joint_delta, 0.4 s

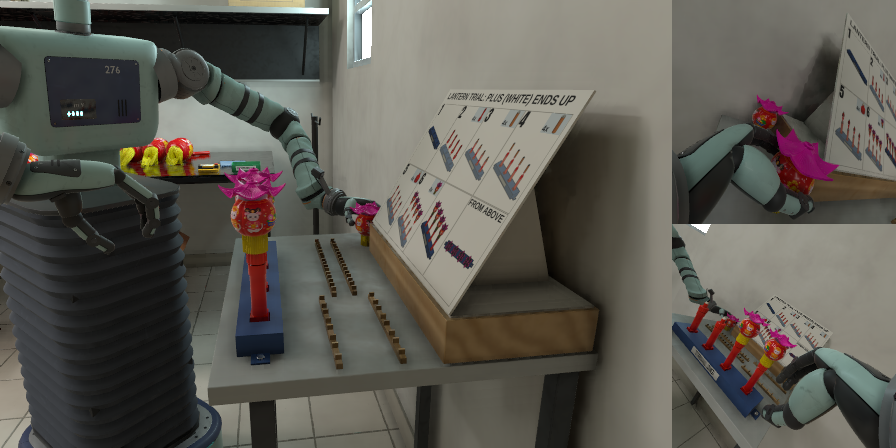R joints 92 60 -108 55 -12 68 75, 622 -247 958, -2 45 -89, 47 79 39, 30, tips 13 18 105, 18 60 105, 4 61 105. L joints 24 66 -51 98 115 39 16, 555 329 831, 71 -66 -25, -68 -73 0, 61, tips 13 -3 104, 18 -76 105, 4 -76 105. Torso joints 229. Base. Camera 1096 -493 1107, -58 76 -28, 79 61 0

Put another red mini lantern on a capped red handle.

R500500500500500501500499t500499500i500499500m500500500 L503497498498503500496477t500492500i500505501m500506500 B500500500
